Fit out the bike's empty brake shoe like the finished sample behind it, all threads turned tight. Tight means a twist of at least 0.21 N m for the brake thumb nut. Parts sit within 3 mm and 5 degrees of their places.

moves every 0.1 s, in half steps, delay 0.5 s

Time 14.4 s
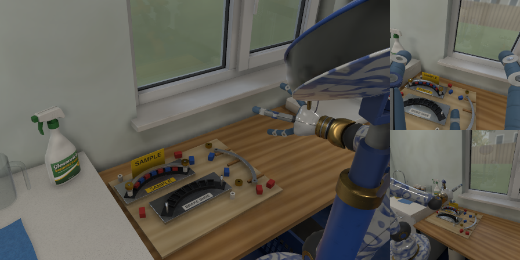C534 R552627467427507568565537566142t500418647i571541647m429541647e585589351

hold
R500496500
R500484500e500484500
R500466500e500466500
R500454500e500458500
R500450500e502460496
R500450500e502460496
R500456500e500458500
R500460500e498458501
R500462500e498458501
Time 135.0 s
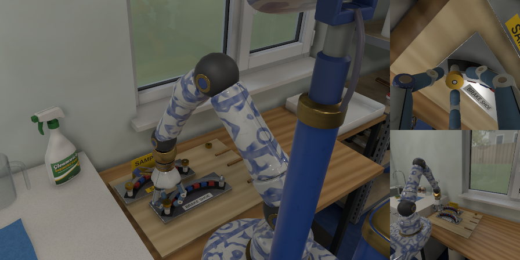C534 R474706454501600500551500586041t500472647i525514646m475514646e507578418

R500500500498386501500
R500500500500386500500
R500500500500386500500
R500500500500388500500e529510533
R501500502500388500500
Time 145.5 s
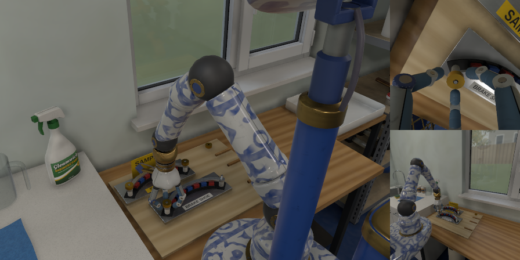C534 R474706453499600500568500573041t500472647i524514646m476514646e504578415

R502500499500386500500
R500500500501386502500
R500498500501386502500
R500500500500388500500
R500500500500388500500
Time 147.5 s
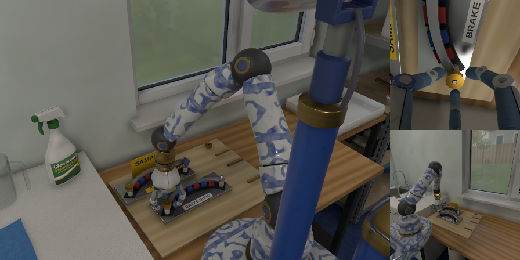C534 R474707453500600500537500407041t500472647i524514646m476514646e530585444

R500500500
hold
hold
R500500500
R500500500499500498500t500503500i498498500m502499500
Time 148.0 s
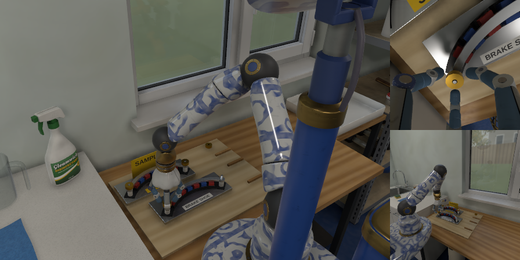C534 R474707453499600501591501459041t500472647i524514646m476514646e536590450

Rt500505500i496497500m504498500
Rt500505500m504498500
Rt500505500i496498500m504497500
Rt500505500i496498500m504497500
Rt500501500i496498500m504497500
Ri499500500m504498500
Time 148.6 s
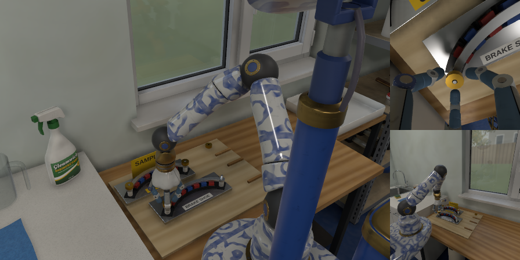C534 R474707453500600500591500459038t500473647i523513646m477514646e536591450

Rt500504498i496498498m503498498
Rt500512495i488493494m511494494
Rt500515494i484490492m515492492
R500500500500504500500
R500500500500528500500
R500500500500558500500m514492493
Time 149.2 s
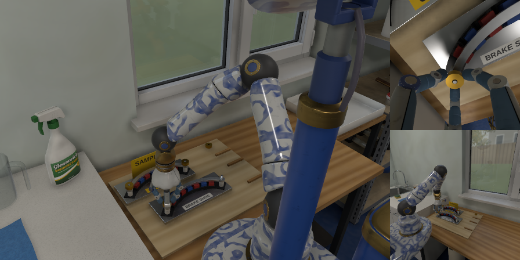C534 R474707453500600500591500459026t500478647i518511647m482510646e536591450

R502500499500588500500m513491493
R502500499500606500500i484491491m514490492
R502500499499614498500t500515493i481490490m516489491e479480476
R502500499499616498500t500517492i479489488m518488489
R502500499500616500500t500518491i479489488
R502498499500616500500m519488488
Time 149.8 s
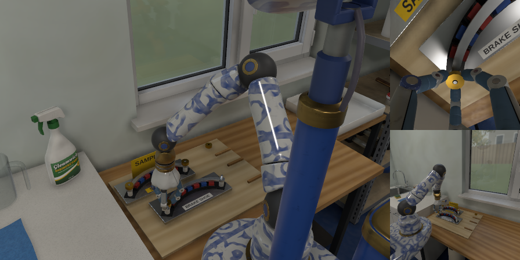C534 R474707453500600500575500434024t500480646i518510646m484511646e534589449

R502498499499616498500
R502500499499616498500
R502500499500616500500
R502498499500616500500
R502498499499616498500
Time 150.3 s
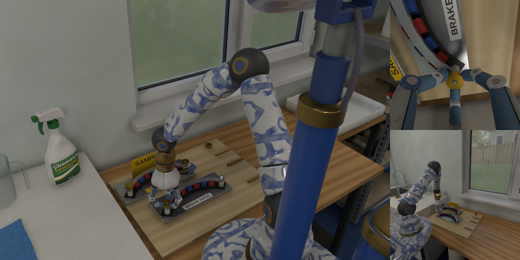C534 R474707453500600500478500402023t500480646i517510646m484510646e527584441

R502500499499616498500
R500498497500616500500
R500498497500616500500
R502500499499616498500t500517492m519486488
R500498500499616498500
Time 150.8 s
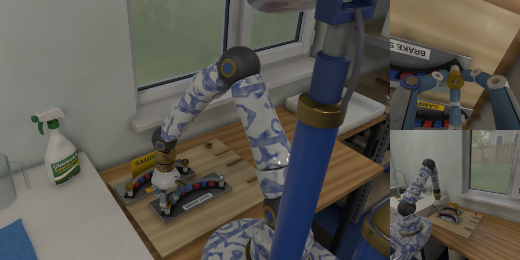C534 R474707454500600500403500474023t500480646i517510646m483510646e520580433

R499498498500616500500
R500498497502616499500
R502498499502616499500
R500500500500616500500
R500498500500616500500
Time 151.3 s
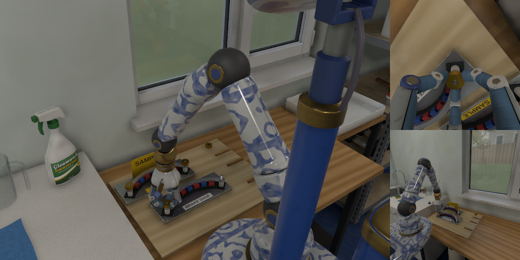C534 R474707454500600500433501574023t500481646i517510646m483510646e513578426

R500498500499616498500
R500498500499616498500
R500498500502616499500
R500498500502616499500e479504476
R500498500500616500500
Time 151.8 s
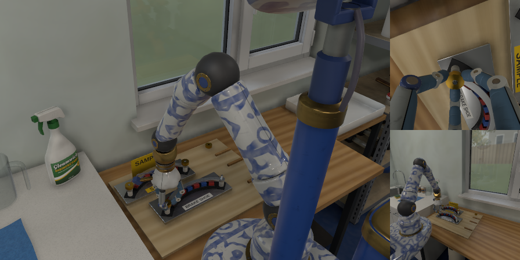C534 R474707454500600500535500594023t500480646i517510646m483510646e507578419

R500498500500616500500
R500498500500612497500
R500498500500596497500t500512495i485493493m512489493
R500498500500574500500i484495493
R500498500500542500500t500514494i480495491m512485491
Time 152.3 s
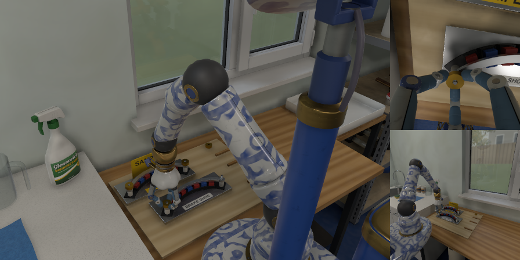C534 R474707454500600500599500512023t500480646i517510646m483510646e500579412

Rt500515493i478495489m513482490
Rt500517492i475495487m515481488
R503500500500502500500
Rm515480488
R500498500500504500500i475496488
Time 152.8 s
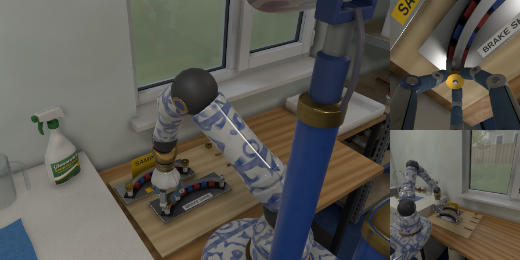C534 R474707454500600500574500433024t500480646i519507646m485513646e494581406

R500498500500524500500
R500498500500546500500i475496488m514480488
R502500499499556498500e479514476
R502500499499554498500i474497488m514479488e470520468
R502498499500534500500
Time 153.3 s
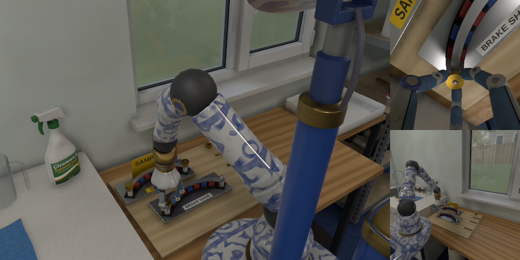C534 R474707454500600500572500431023t500480646i519507646m485512646e494582405

R499498498500512500500i475499488m514477487
hold
Rt501517492i476501489m514475487
Rt500513494i482497492m514483490
Rt500505498i493500498m504494498
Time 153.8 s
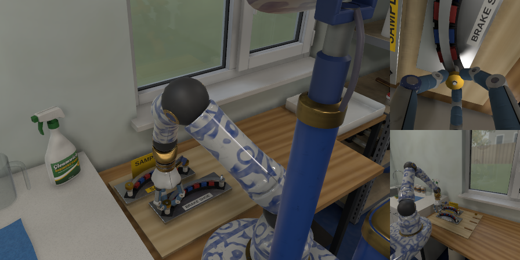C534 R474707454500600500540500408023t500480646i518506646m485513646e490584401

Rt500499500i500501500m499500500
Rt500499500i500501500m498500500
R499500498t500498500i500502500m498500500
Rt500498500i500502500m497500500
Rt500495499i504505499m495502500
Ri504507499m495501500
Rt500496500i504507500m496500500
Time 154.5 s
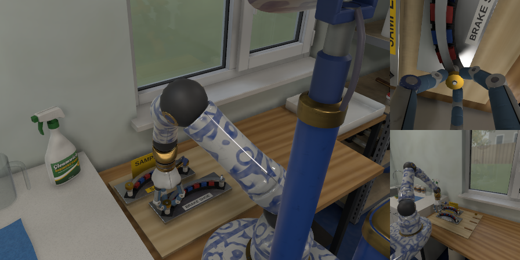C534 R474707454500600500538500407027t500479647i520506646m484515646e489585400

Ri502504501m497499501
Ri500501501
Rm499499500
hold
hold
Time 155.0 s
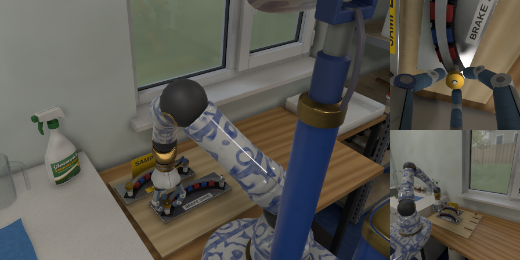C534 R474707453500600500538500407037t500473646i523512646m478516646e489585400

R500496500e495502491
R501490502e495502485
R501478502e497498479
R502468506500492500500e500496476
R511474525501466502500e502498499
R521486548503440500500m499500500e509498532
R527496564503422500500
